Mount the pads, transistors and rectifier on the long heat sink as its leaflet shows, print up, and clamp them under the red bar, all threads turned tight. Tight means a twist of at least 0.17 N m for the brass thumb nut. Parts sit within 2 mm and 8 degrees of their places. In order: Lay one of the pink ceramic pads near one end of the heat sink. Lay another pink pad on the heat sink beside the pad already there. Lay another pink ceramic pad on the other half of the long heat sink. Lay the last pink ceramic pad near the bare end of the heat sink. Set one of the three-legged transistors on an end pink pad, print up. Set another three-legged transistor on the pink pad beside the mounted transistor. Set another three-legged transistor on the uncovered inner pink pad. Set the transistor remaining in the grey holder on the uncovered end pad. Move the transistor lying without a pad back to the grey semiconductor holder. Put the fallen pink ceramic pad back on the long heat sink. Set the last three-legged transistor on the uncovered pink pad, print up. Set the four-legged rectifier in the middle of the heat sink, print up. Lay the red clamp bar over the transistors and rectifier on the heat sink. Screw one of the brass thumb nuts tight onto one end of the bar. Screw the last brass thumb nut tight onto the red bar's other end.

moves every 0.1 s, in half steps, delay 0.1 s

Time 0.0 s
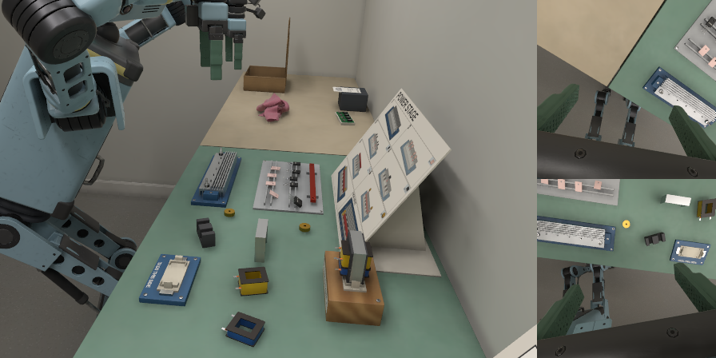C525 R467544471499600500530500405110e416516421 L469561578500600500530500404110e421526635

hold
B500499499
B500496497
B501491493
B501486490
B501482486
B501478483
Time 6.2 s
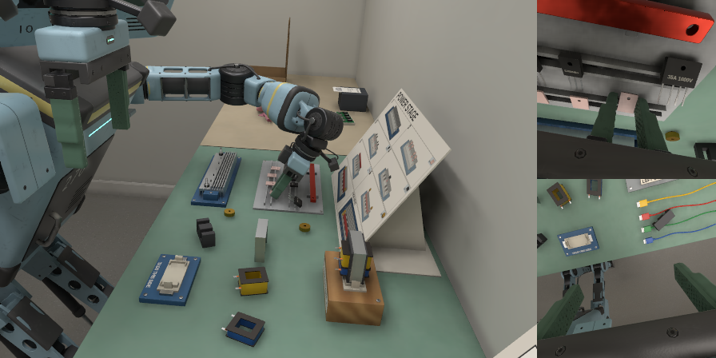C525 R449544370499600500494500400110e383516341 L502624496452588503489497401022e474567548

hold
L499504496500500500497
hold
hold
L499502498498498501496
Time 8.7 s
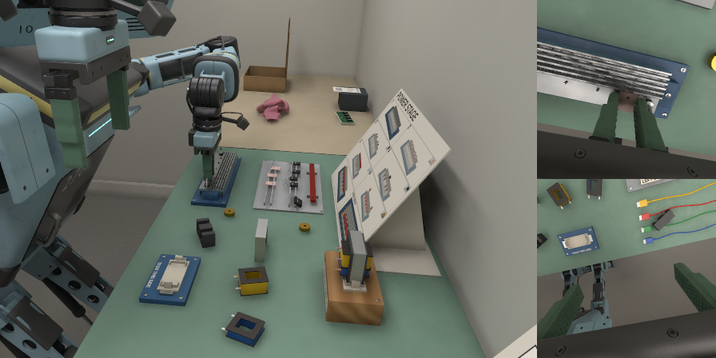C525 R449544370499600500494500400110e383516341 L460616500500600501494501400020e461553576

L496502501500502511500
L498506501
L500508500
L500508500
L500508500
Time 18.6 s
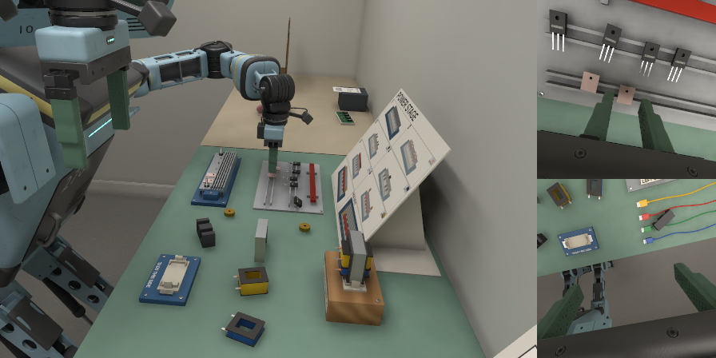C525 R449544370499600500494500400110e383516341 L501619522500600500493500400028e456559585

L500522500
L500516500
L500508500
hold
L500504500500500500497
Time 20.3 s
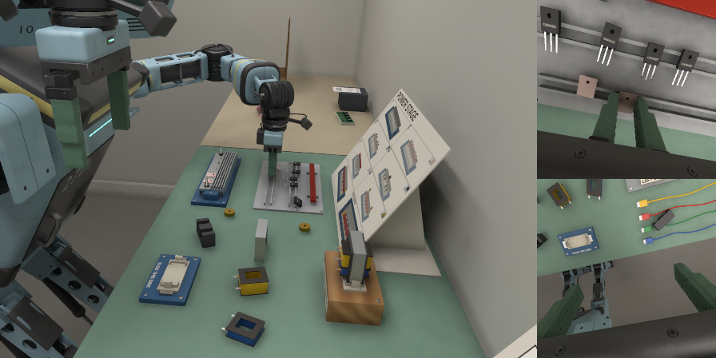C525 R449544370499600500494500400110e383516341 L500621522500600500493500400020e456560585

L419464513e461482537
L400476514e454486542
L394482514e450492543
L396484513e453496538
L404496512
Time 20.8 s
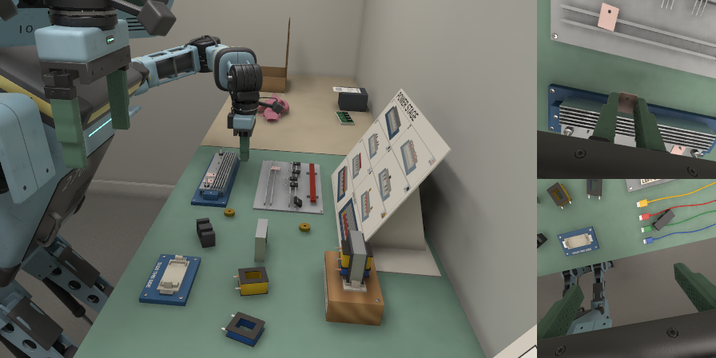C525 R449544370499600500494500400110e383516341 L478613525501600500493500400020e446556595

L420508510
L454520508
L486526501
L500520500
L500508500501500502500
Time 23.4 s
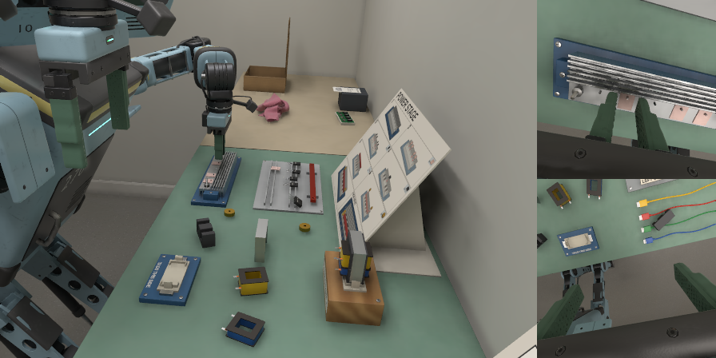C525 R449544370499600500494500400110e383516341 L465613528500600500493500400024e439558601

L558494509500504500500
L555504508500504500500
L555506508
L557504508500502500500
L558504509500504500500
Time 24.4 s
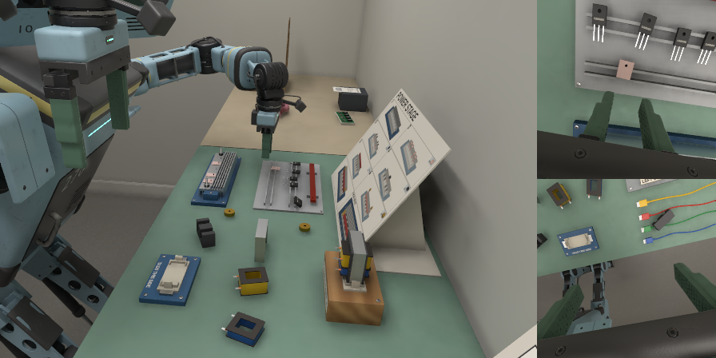C525 R449544370499600500494500400110e383516341 L499613533499600500486499401032e448557593

L520530503
L503518501
hold
L500500500
hold
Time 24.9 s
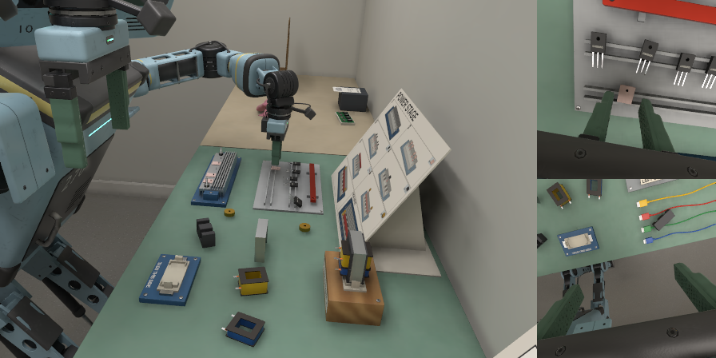C525 R449544370499600500494500400110e383516341 L503618534500600500485500401032e451560590

L500502500500500500497
L498510501498500501496
L498520501
L501526502
L501524502
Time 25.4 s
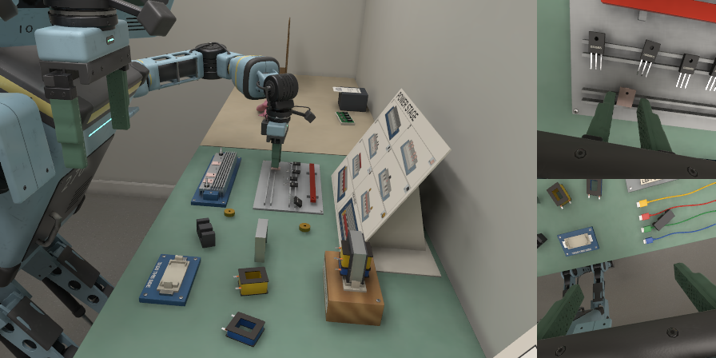C525 R449544370499600500494500400110e383516341 L503621534499600499485499401028e451561591

L500516500
L500508500
hold
hold
L500504500500500500497
L500504500500500500496
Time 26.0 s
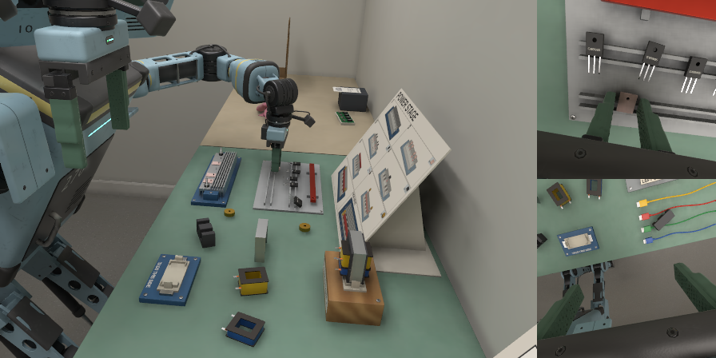C525 R449544370499600500494500400110e383516341 L503624534500600500485500401028e451562591

hold
L500504500500500500497
hold
L500504500500500500497
hold
hold
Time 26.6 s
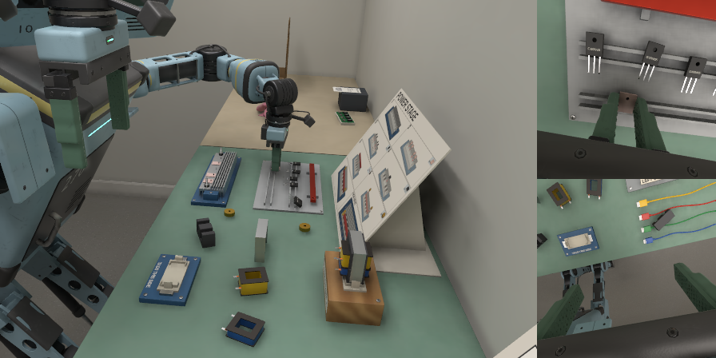C525 R449544370499600500494500400110e383516341 L503624534500600500485500401019e451562591

L500496500
L500484500
L485466500500498500500
L456456502e477478522
L426460503500496500500e459480533
L405472505500494500500e450492541
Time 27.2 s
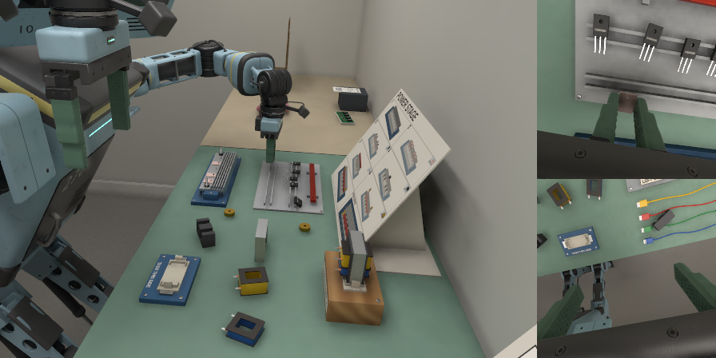C525 R449544370499600500494500400110e383516341 L497616534500600500486500401019e449559593

L393480506500494500500e442498544
L388482506500494500500e441496541
L395488505501494502500
L405500505499496503500
L432514503499496503500
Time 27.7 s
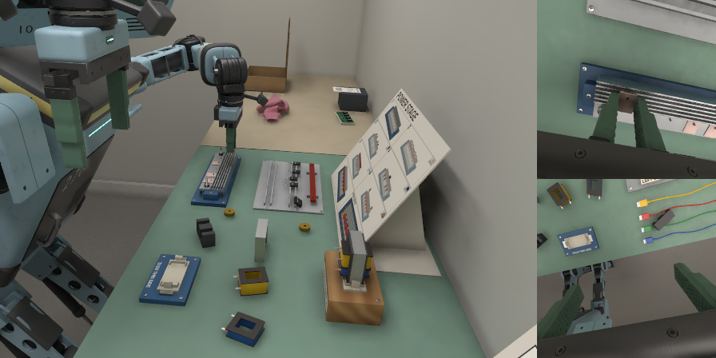C525 R449544370499600500494500400110e383516341 L469612536500600500492500400019e434558604

L468526502
L494524500
L500512500
hold
hold
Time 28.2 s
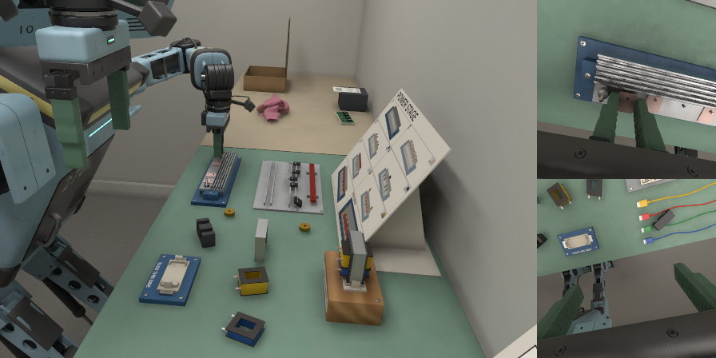C525 R449544370499600500494500400110e383516341 L462616536499600500493499400019e430561606

L502504499
L502508499
L500510500
L500508500
L500508500
L500508500
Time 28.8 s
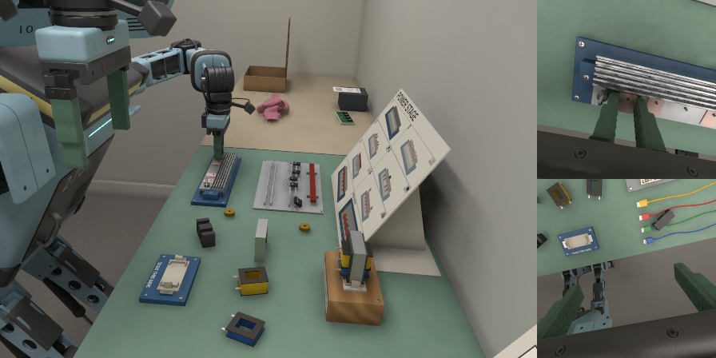C525 R449544370499600500494500400110e383516341 L462618536499600500493500400019e430561606

L500506500
hold
L499502498
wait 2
L500502500500500500503
hold
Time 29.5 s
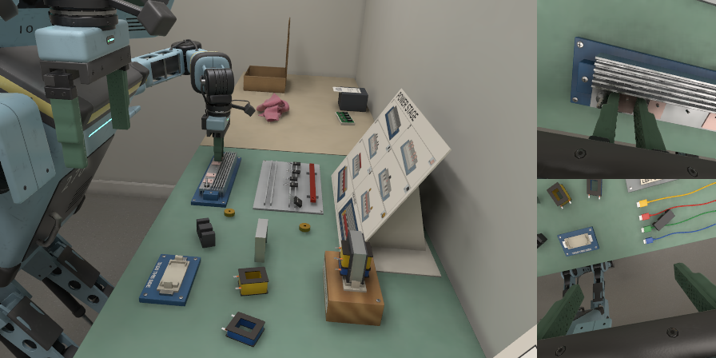C525 R449544370499600500494500400110e383516341 L462619536499600500493500400019e430562606

L500494500
L499484498
L508468499
L522454502
L548460507500500500506e515480490
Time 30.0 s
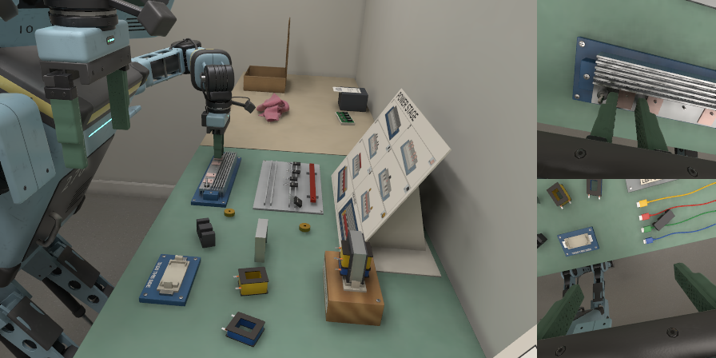C525 R449544370499600500494500400110e383516341 L463615536499600500494500400022e430561606

L577482510e528482483
L595500512
L601506511
L601508511
L601506511
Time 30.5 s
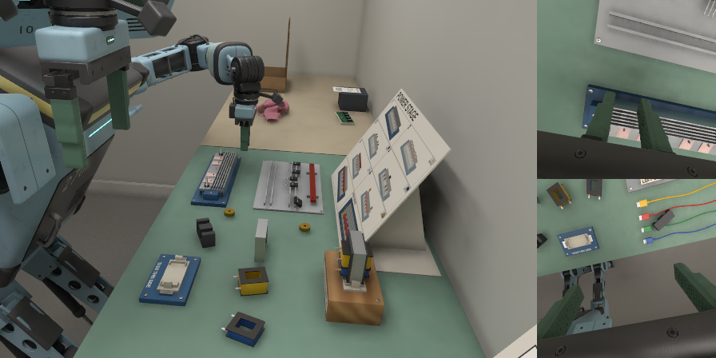C525 R449544370499600500494500400110e383516341 L484611539499600500494500400028e438558601

L602506513499498498500e547496462
L602506513e550494457
L595510512
L581520509
L558524505
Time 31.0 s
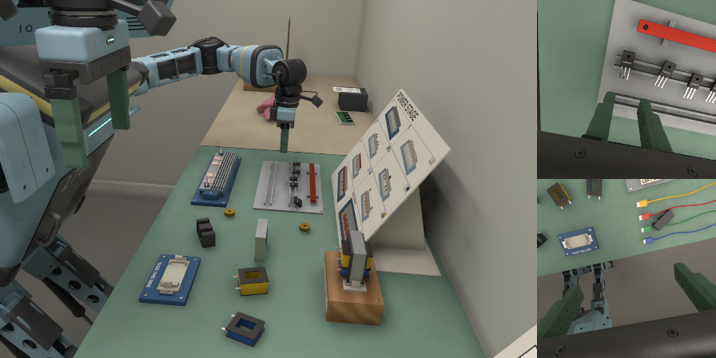C525 R449544370499600500494500400110e383516341 L511613542499600499494499400028e451558590

L527526502
L507522502
hold
hold
hold
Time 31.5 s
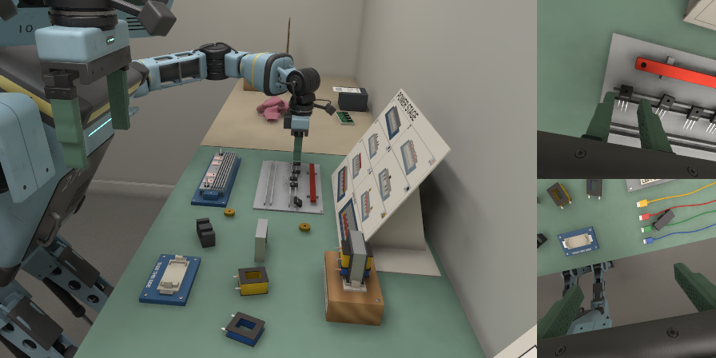C525 R449544370499600500494500400110e383516341 L518618543500600499494499400028e455560586

L501510502502498499497
L499522503502498499496
L499526503
L501522502500500500497
L500514500
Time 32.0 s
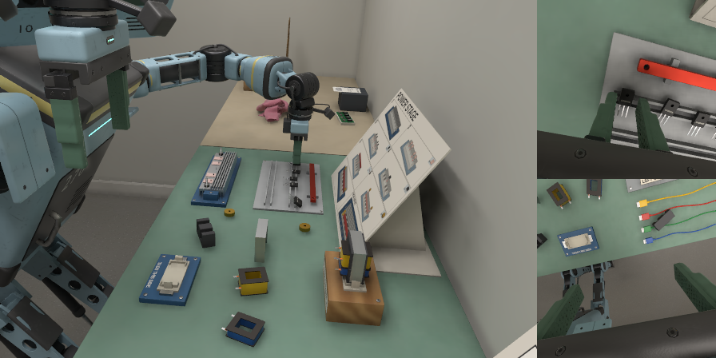C525 R449544370499600500494500400110e383516341 L518622543500600500495500400024e455561587

L500508500
hold
hold
L500500500500500500497
L500500500500500500496
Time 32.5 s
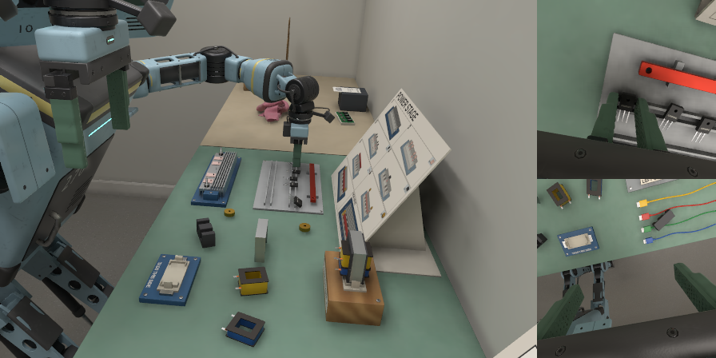C525 R449544370499600500494500400110e383516341 L518624543500600500495500400021e455562587

hold
L500500500500500500497
hold
hold
L500498500
L500488500
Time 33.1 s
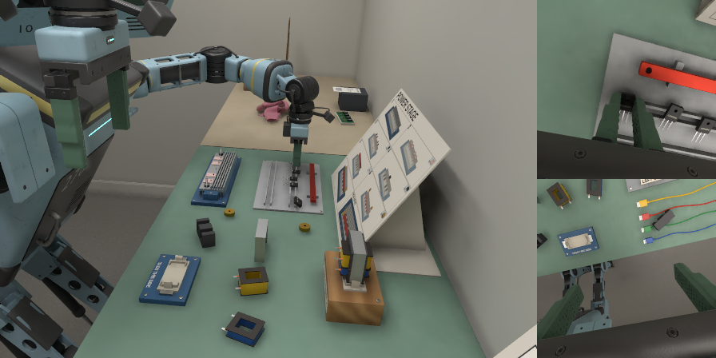C525 R449544370499600500494500400110e383516341 L518624543500600500495500400016e455562587

L497476499
L480466497
L457460495
L432466490e465482536
L411480488500502500500e453490540
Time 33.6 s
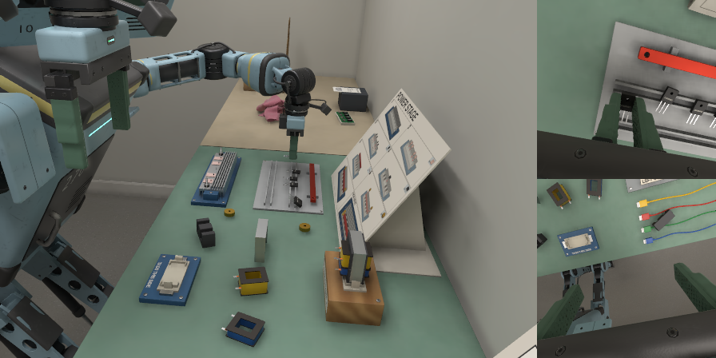C525 R449544370499600500494500400110e383516341 L514617543500600500495500400016e452560589

L401488488e452492541
L398490487
L398490487499502503500
L401490488
L401490488
